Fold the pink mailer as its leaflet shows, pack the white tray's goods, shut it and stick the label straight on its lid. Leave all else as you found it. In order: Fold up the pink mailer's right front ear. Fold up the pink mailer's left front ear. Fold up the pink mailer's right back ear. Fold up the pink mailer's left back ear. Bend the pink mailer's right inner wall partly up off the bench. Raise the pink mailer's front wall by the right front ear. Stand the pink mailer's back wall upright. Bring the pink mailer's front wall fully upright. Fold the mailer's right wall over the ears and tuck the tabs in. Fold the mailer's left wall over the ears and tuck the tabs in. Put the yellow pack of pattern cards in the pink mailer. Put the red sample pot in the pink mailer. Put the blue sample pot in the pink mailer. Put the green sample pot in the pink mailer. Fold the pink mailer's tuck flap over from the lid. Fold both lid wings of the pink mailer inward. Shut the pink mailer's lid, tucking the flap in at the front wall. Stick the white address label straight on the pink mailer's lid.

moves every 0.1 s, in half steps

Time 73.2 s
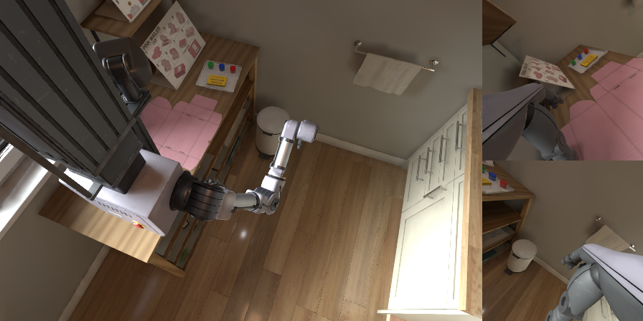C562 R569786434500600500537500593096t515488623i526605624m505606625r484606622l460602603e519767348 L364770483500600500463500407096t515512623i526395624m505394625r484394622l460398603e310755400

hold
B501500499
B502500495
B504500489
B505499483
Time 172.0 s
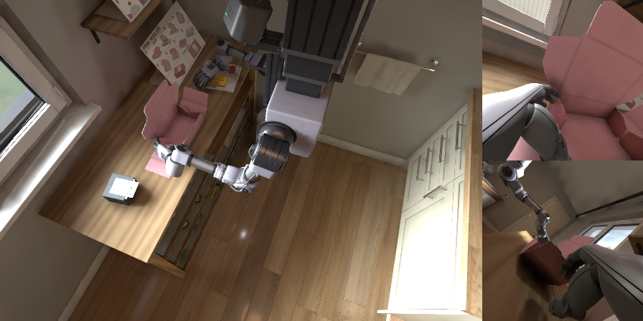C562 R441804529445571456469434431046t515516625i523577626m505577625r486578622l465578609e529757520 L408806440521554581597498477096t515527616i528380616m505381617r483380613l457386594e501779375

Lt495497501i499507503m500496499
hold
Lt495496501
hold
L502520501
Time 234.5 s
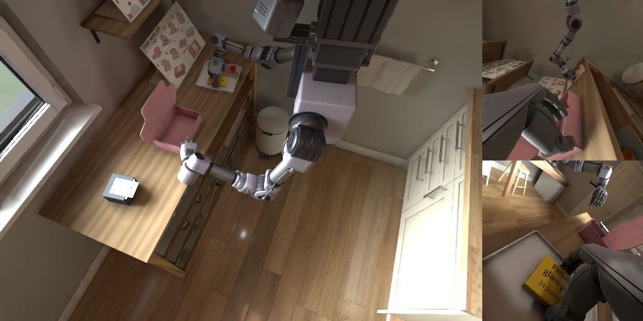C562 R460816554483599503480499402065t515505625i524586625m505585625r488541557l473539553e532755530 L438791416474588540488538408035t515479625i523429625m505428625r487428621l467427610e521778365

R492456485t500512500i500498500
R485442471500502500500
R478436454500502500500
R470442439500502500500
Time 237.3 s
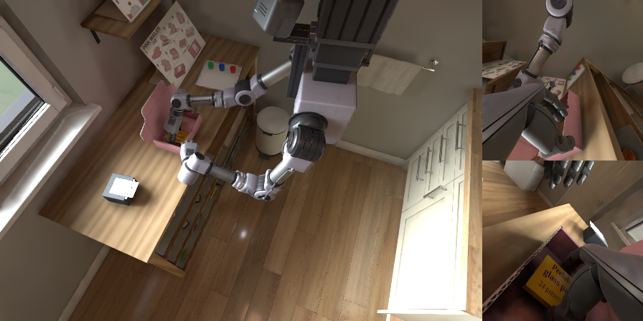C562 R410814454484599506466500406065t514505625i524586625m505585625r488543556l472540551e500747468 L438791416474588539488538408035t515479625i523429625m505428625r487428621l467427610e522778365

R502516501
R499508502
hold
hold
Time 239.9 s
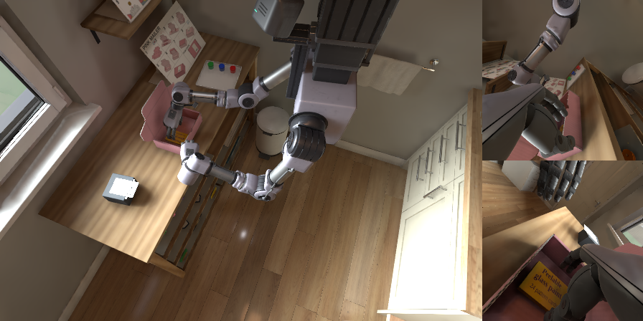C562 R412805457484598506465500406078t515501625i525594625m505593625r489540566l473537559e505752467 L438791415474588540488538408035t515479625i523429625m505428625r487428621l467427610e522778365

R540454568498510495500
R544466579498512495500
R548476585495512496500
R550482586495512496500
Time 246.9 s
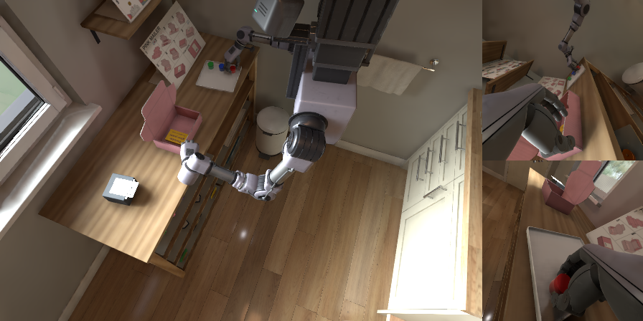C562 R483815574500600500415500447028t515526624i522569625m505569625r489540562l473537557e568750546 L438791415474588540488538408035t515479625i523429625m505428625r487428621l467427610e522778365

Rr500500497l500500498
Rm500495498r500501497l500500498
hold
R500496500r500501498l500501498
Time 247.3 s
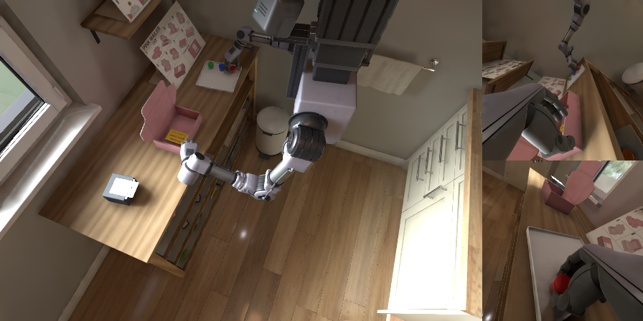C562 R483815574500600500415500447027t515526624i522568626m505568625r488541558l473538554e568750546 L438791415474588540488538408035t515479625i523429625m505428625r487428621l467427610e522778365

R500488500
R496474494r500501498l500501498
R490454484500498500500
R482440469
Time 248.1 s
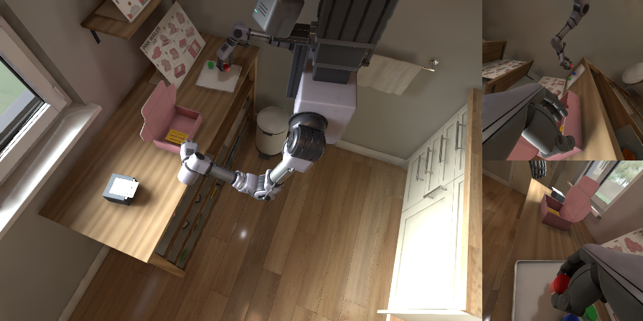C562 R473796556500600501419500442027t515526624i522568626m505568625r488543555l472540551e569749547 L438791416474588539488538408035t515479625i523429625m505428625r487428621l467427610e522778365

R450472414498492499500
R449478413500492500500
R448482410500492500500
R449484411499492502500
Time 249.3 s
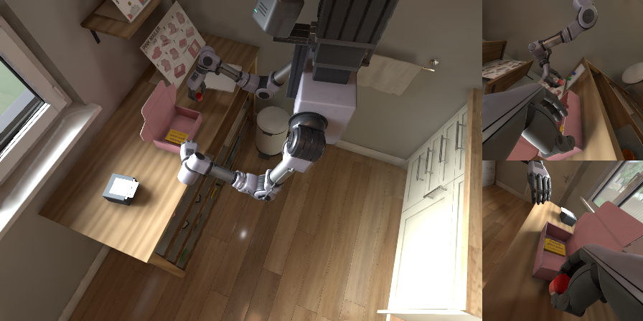C562 R439790498500600500430500428027t515526624i522568626m505568625r488543555l472540551e526769495 L438791415474588539488537408035t515479625i523429625m505428625r487428621l467427610e522778366

R449514411500492500500
R449522413500492500500
R453532418500492500500
R460546427501494503500
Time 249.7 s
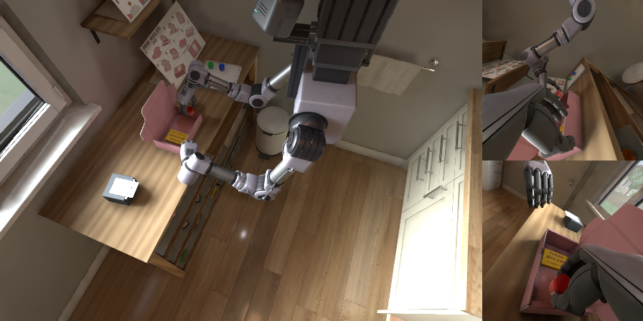C562 R428796479501600500435500424027t515526624i522568626m505568625r488543555l472540551e517765478 L438791416474588539488538408035t515479625i523429625m505428625r487428621l467427610e522778365

R467562440501494503500
R476568457
R486562478
R495552491
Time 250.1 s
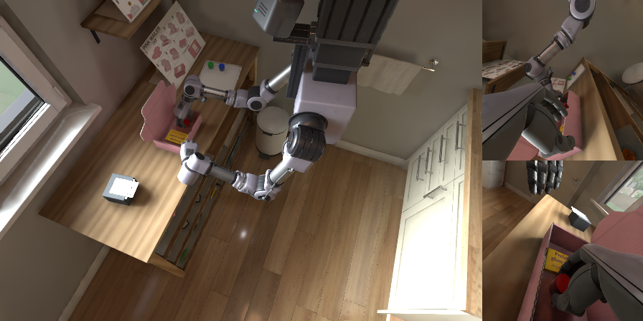C562 R424809471500600500436500423027t515526624i522568626m505568625r488543555l472540551e514763472 L438791415474588539488538408035t515479625i523429625m505428625r487428621l467427610e522778365

R498538499
R499526502500500500500
R499516502
R500508500
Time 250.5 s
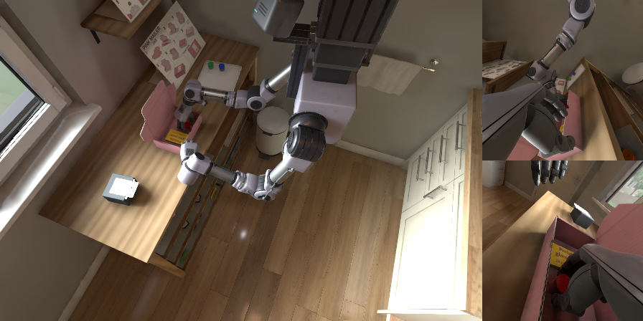C562 R424815471500600500436500423027t515526624i522568626m505568625r488543555l472540551e514763473 L438791416474588540488538408035t515479625i523429625m505428625r487428621l467427610e522778365

hold
R500500500
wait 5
R498500499
hold
hold
R500498500
Rt500508498i500495499m500497499l500501500
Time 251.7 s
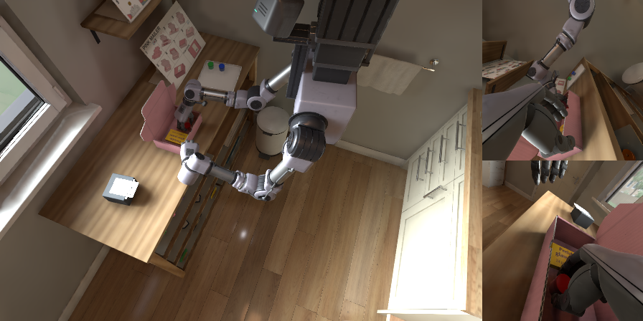C562 R424815471500600500436500423027t515526624i522568626m505568625r488543555l472540551e514762473 L438791415474588540488538408035t515479625i523429625m505428625r487428621l467427610e522778365

R500500500t500503500i500498500m500499500l500501500
Rt500499500i500501500m500501500l500499500
Rl500499500
Rt500499500i500501500m500501500
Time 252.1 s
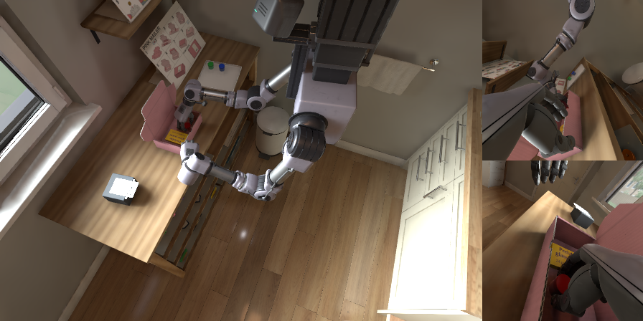C562 R424815471500600500436500423031t515524624i522569626m505570625r488543555l472539551e514762473 L438791415474588540488538408035t515479625i523429625m505428625r487428621l467427610e522778365

Ri500501500m500501500
Rt500497500i500503500m500503500
Rt500494500i501507500m500506500r500499503l500499502
Rt500492500i501508500m500508500r500499505l500499504
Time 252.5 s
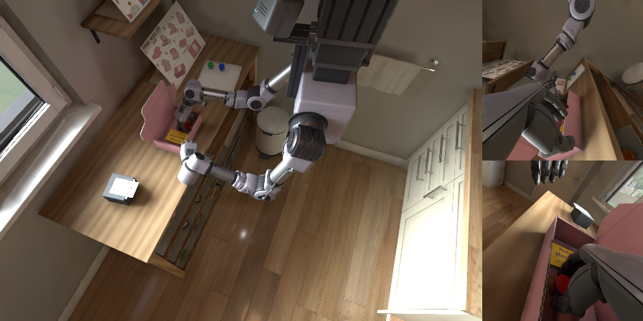C562 R424815471500600500436500423037t515521624i523573626m505573625r488543556l472539551e514762473 L438791416474588540488538408035t515479625i523429625m505428625r487428621l467427610e522778365

Rr500499506l501498505
Rr500499506l500499505
Rr500499505l500500504
Rr500499504l500500503
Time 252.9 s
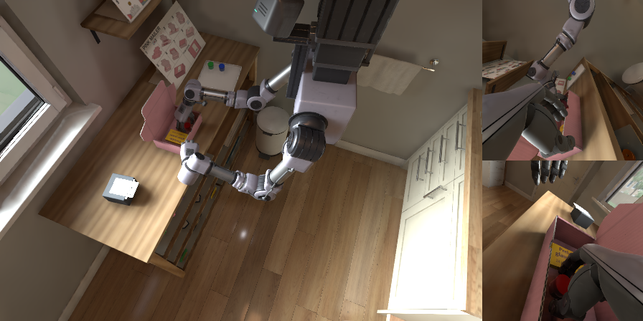C562 R424815471500600500436500423048t515515625i523579626m505579625r489541564l473537557e514762473 L438791416474588540488538408035t515479625i523429625m505428625r487428621l467427610e522778365

hold
Rl500500501
R500498500
R500494500
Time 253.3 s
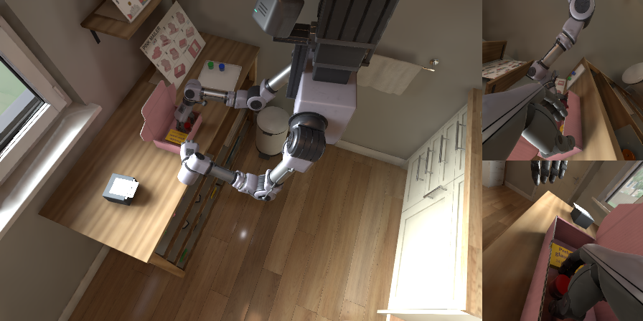C562 R424814471500600500436500423049t515515624i523579626m505579625r489540566l473538559e514762473 L438791416474588540488538408035t515479625i523429625m505428625r487428621l467427610e522778365

R500484500
R502470501
R504452506
R506438516
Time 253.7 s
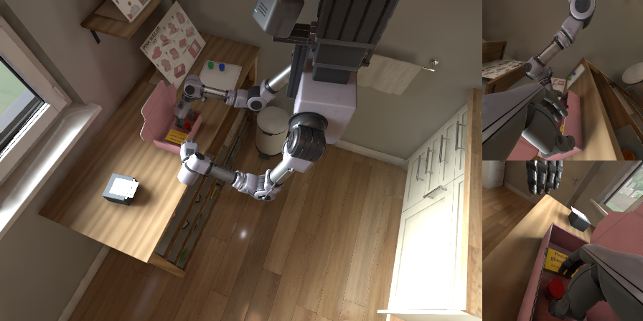C562 R424806472500600500436500423049t515515624i523579626m505579625r489540566l473538559e514763472 L438791415474588540488538408035t515479625i523429625m505428625r487428621l467427610e522778365

R510434534500502500500
R520436552
R527448568501504498500
R531460579
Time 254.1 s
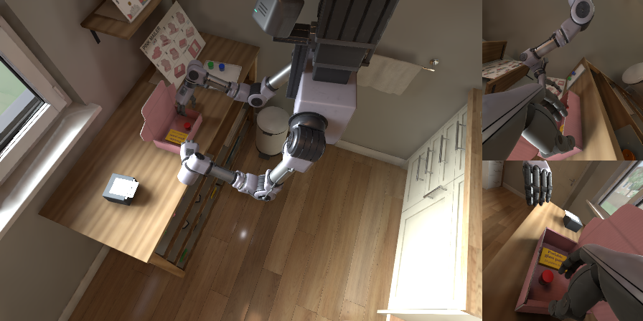C562 R429793484500600501435500424049t515515624i523579626m505579625r489540566l473538559e516764479 L438791415474588540488538408035t515479625i523429625m505428625r487428621l467427610e521778365

R534472587501504498500
R535480592501506498500
R535488592
R535492592501504498500
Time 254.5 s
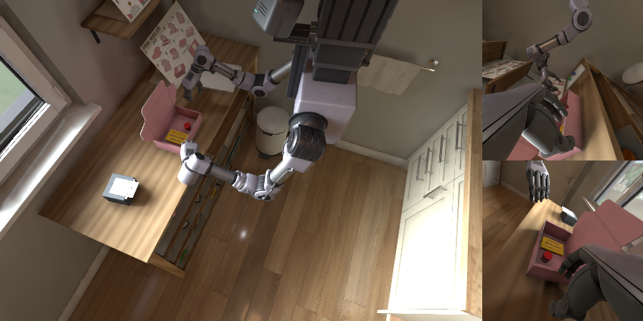C562 R436789504501600501432501426049t515515624i523579626m505579625r489540566l473538559e521766495 L438791415474588540488538408035t515479625i523429625m505428625r487428621l467427610e521778365

R536496595500506500500
R535498592
R535500592500504500500
R535504592500506500500
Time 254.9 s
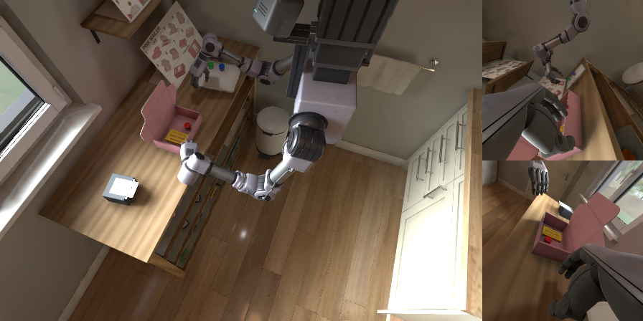C562 R444789524501600501429501429049t515515624i523579626m505579625r489540566l473538559e529765513 L438791415474588540488538408035t515479625i523429625m505428625r487428621l467427610e522778365

R536506595500506500500
R537508593500504500500
R535510592500504500500
R535510592498504499500
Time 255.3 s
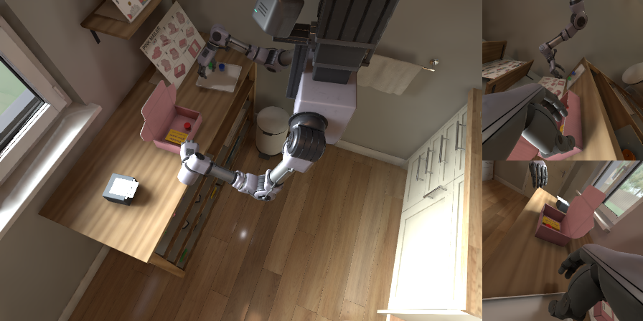C562 R451790542501600501427501431049t515515624i523579626m505579625r489540566l473538559e538759529 L438791416474588540488538408035t515479625i523429625m505428625r487428621l467427610e522778365

R535512592500504500500
R536516595499506502500
R535522592
R534524590500504500500
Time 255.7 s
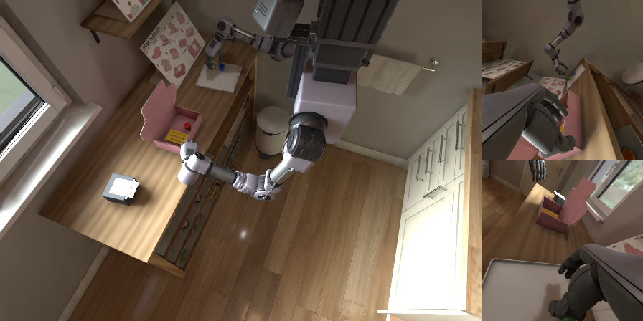C562 R459794563500600500425500434049t515515624i523579626m505579625r489540566l473538559e544752540 L438791416474588540488538408035t515479625i523429625m505428625r487428621l467427610e522778365

R529530578500504500500
R526536566500504500500
R517532544
R509522527
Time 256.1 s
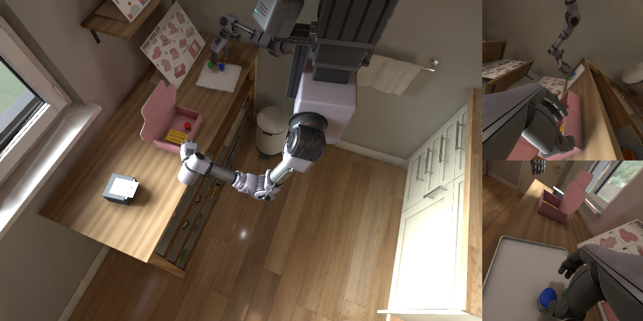C562 R465801577500600499423499436049t515515624i523579626m505579625r489540566l473538559e542747543 L438791416474588540488538408035t515479625i523429625m505428625r487428621l467427610e522778365

R504512511
hold
hold
hold
R500508500t500499500i500501500m500501500
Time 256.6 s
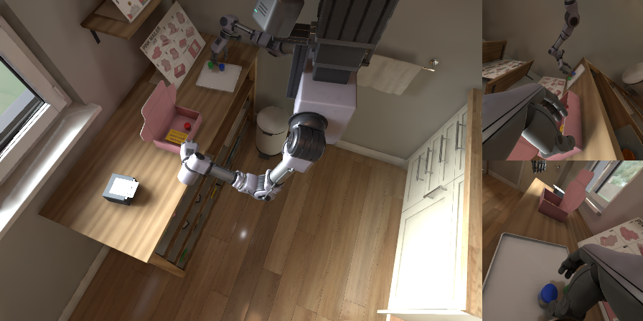C562 R465802578500600500423500436049t515515624i523579626m505579625r489540566l473538559e541747543 L438791416474588540488538408035t515479625i523429625m505428625r487428621l467427610e522778365

R502520501t500498500i500502500m500502500
R501534498
R501542498
R501542498
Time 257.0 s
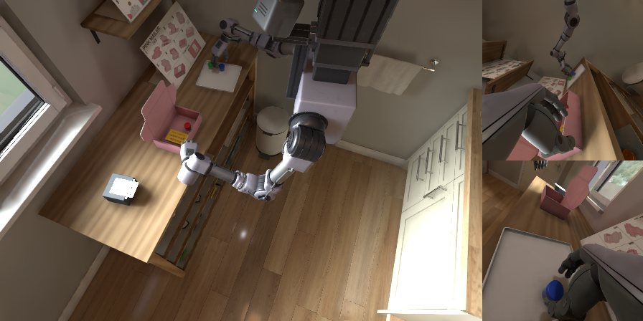C562 R465809578500600499423500436052t515513624i524580626m505581625r489540566l473538559e538748541 L438791416474588539488538408035t515479625i523429625m505428625r487428621l467427610e522778365

R502534501
R500524500
R500514500
R500506500
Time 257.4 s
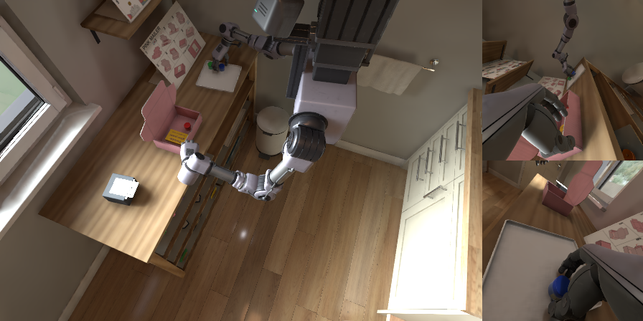C562 R466815578500600499423500436052t515513624i524580626m505581625r489540566l473538559e536747540 L438791415474588539488538408035t515479625i523429625m505428625r487428621l467427610e522778365

hold
hold
Rt500502500i500498500m500498500
Rt500506500i499494500m500495500
Rt500509500i499491500m500491500
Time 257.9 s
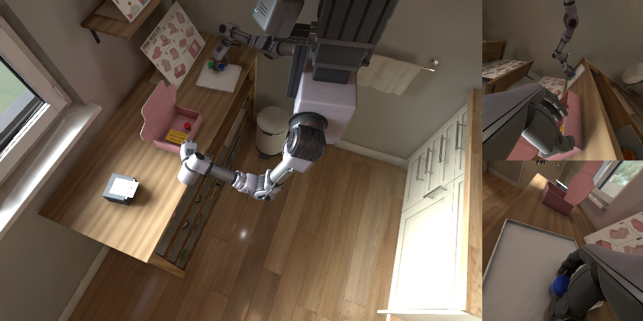C562 R466815578500600500423500436045t515517625i523577626m505577625r489540566l473538559e536748540 L438791416474588540488538408035t515479625i523429625m505428625r487428621l467427610e522778365

Rt500511500i499490500m500490500
Rt500511500i499489500m500489500
Rt500510500i499493500m500495500
Rt501500499i500497499m500499499
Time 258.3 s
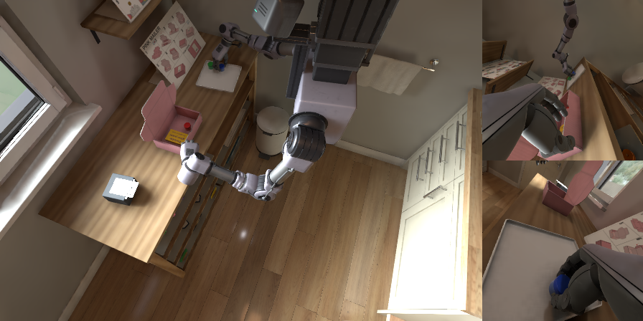C562 R466815578500600500423500436029t514524625i522568626m505569626r489540566l473538559e536748540 L438791416474588540488538408035t515479625i523429625m505428625r487428621l467427610e522778365

Rt501505498i500496498m500498498r500500499
Rt502509497i500494498m500496498r500500497l500500498
Rt501513497m500495499
Rt501510498m500496499r500500497l500500497
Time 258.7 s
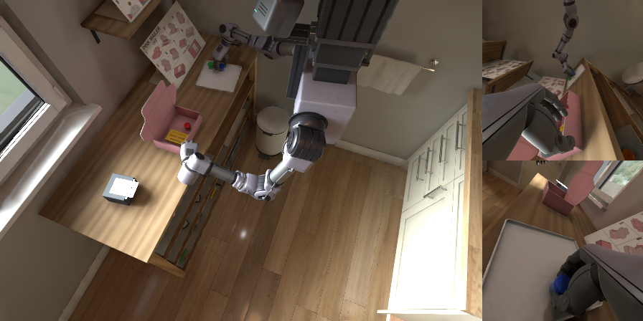C562 R466815578500600500423500436028t515525624i522567625m505568625r489540563l473538558e536748540 L438791415474588539488538408035t515479625i523429625m505428625r487428621l467427610e522778365

Rr500500497
Rl500500498
Rr500500497l500500498
hold
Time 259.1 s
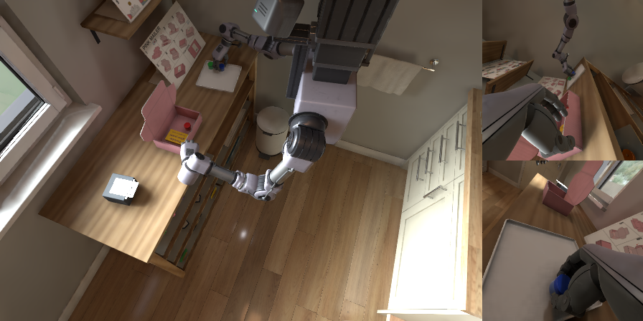C562 R466815578500600500423500436028t515525624i522567625m505568625r489540560l473538555e536748540 L438791415474588540488538408035t515479625i523429625m505428625r487428621l467427610e522778365

Rt501510498r500501497l500501498
R500492500l500501498
R499482497t501511498i500494499r500501498l500501498
R494466488r500501498l500501498
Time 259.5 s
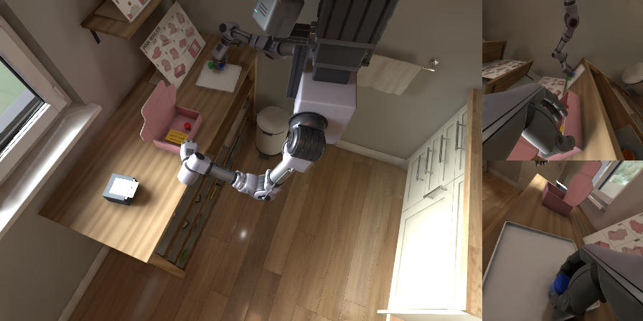C562 R465812578500600500423500436028t515525624i522568626m505568625r488542557l473539553e537748540 L438791416474588540488538408035t515479625i523429625m505428625r487428621l467427610e522778365

R490450475500498500500
R481440456500496500500
R475440441500494500500
R469448425500494500500
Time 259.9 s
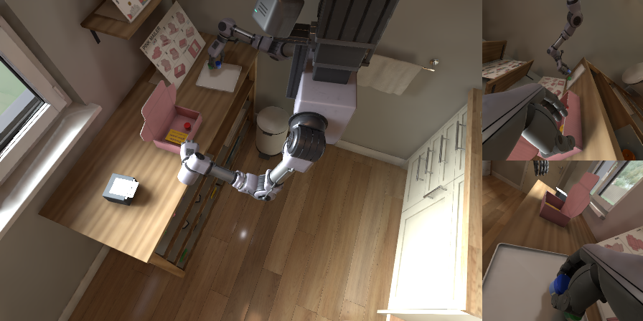C562 R461799567500600501426501433028t515525624i522568626m505568625r488542556l472539551e543751540 L438791416474588539488538408035t515479625i523429625m505428625r487428621l467427610e521778365

R465458416498492499500
R463468411497492501500
R460472412499492502500
R461478410500490500500
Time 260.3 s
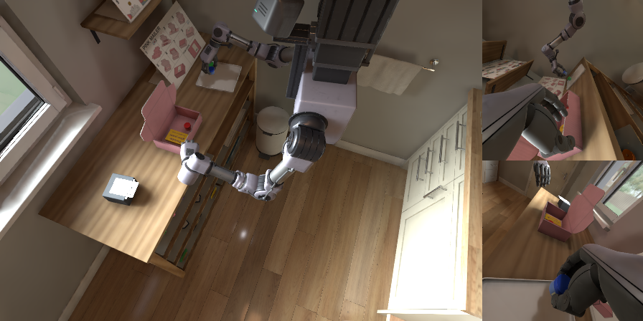C562 R454793550500600500429500429028t515525624i522568626m505568625r488542556l472539551e540756533 L438791416474588539488538408035t515479625i523429625m505428625r487428621l467427610e521778365

R459482409500490500500
R461484410498492499500
R462484408498492499500
R459486409500490500500
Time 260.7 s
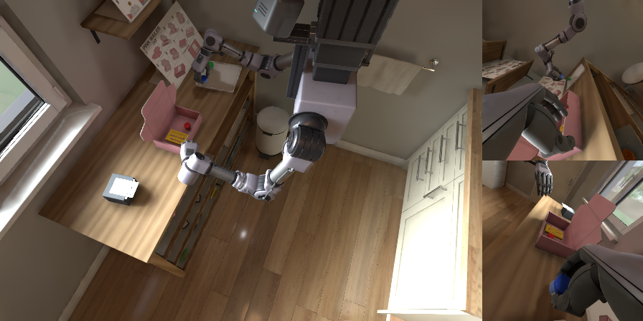C562 R444789527500600500435500424028t515525624i522568626m505568625r488542556l472539551e530761520 L438791416474588539488538408035t515479625i523429625m505428625r487428621l467427610e522778366

R459490409500490500500
R460490408500492500500
R462492408500492500500
R461494406500490500500
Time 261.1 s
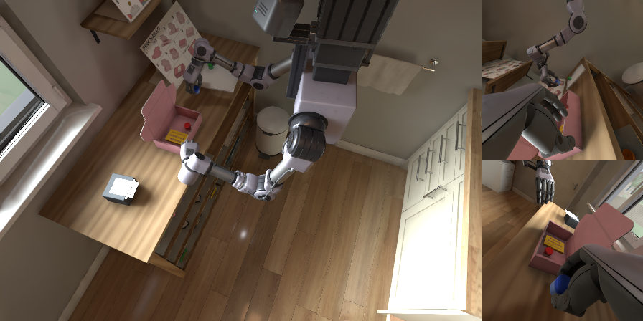C562 R435787507500600500440500420027t515525624i522567626m505569625r488542556l472539551e520763504 L438791416474588539488538408035t515479625i523429625m505428625r487428621l467427610e522778365

R458496407500490500500
R458496407500492500500
R460498408500492500500
R462504408500492500500
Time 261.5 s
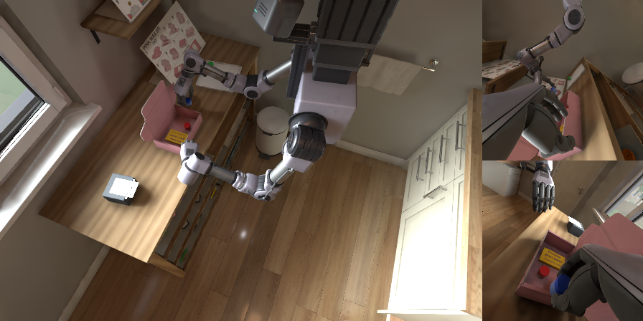C562 R426787487501600500446500416027t515525624i522567626m505569625r488542556l472539551e511759487 L438791416474588539488538408035t515479625i523429625m505428625r487428621l467427610e522778365

R460506408499490502500
R460510408499490502500
R461516410500492500500
R464526414500492500500
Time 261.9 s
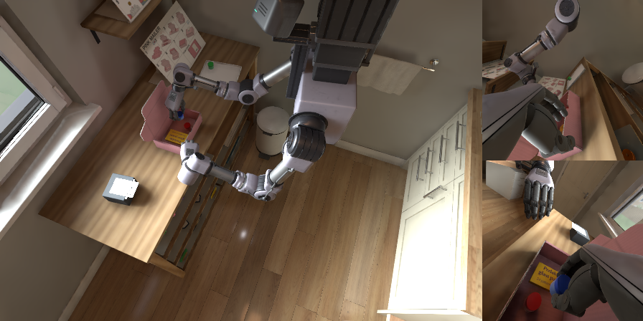C562 R418790467501600500452500412027t515525624i522567626m505569625r488542556l472539551e504753474 L438791416474588539488538408035t515479625i523429625m505428625r487428621l467427610e522778365

R465538416499492502500
R470552432499494502500
R478562449501496503500
R486562469
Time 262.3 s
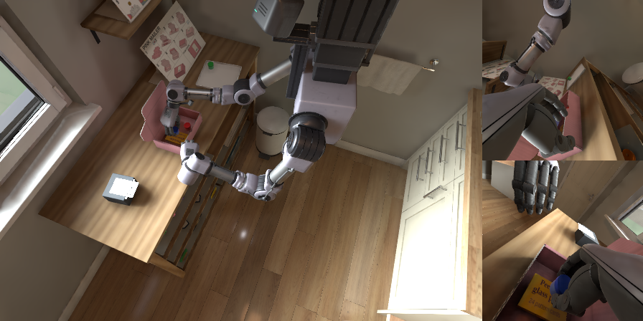C562 R412800454500600500456500410027t515525624i522567626m505569625r488542556l472539551e499745468 L438791416474588539488538408035t515479625i523429625m505428625r487428621l467427610e522778365

R492554485500498500500
R495542496
R497530501499500502500
R500520500
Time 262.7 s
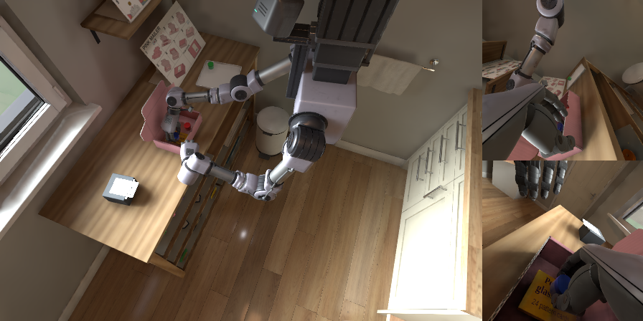C562 R411810452500600500457500410027t515525624i522567626m505569625r488542556l472539551e496741469 L438791416474588539488538408035t515479625i523429625m505428625r487428621l467427610e522778365

R502512501
R499504502
Rt500510498m500495499r500501500l500501499
hold
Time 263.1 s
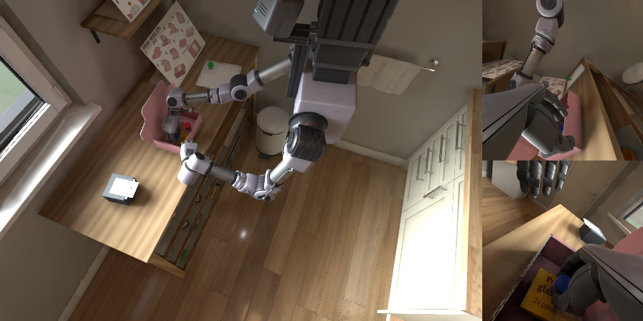C562 R411811452500600500456500410027t514525624i522567626m505569625r488543556l472540551e496740469 L438791416474588540488538408035t515479625i523429625m505428625r487428621l467427610e522778365

R500500500
Rt500508499i500496499m500496499
Rt500503500i500499500m500499500
Rt501500500i500501500m500501500
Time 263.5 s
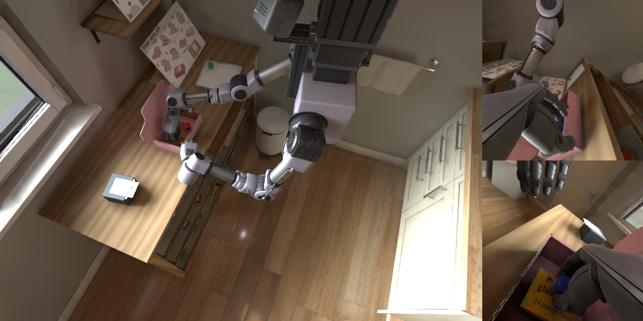C562 R411811452500600500456500410028t514525625i522567626m505569626r488543556l472540551e496740469 L438791415474588540488538408035t515479625i523429625m505428625r487428621l467427610e522778365

Rt501500500
Rt500499500i500501500m500501500
Ri500501500m500501500
Rt500497500i500503500m500503500
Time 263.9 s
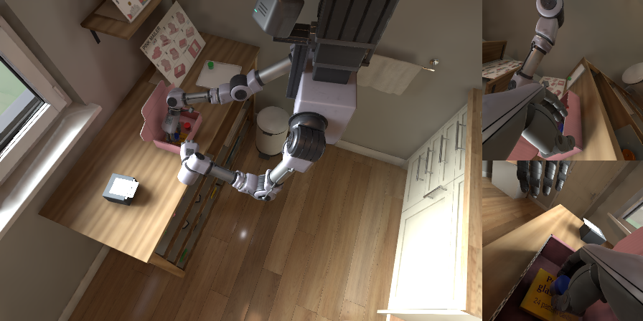C562 R411811452500600500456500410031t514523625i522569626m505571626r488543556l472540551e496740469 L438791415474588540488538408035t515479625i523429625m505428625r487428621l467427610e522778365

Rt500494500i501508500m500506500r500498503l500499503
Rt501492500i501509500m500508500r500497506l501498505
Rm500505500r500497507l501498506
Rr500499506l500499505
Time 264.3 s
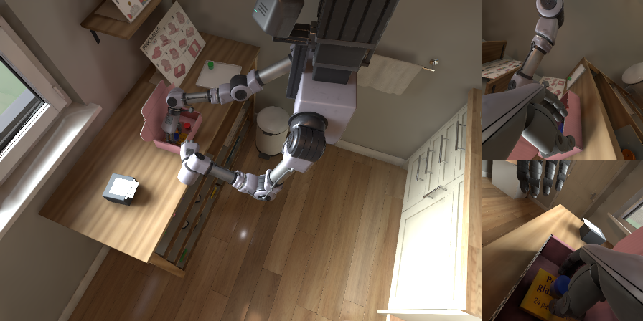C562 R411811452500600500456500410047t515516625i523578626m505578626r489540562l473538556e496740469 L438791415474588540488538408035t515479625i523429625m505428625r487428621l467427610e522778365

Rr500500504l500499504
Rr500500503
hold
Rr500500501
hold
R500496500
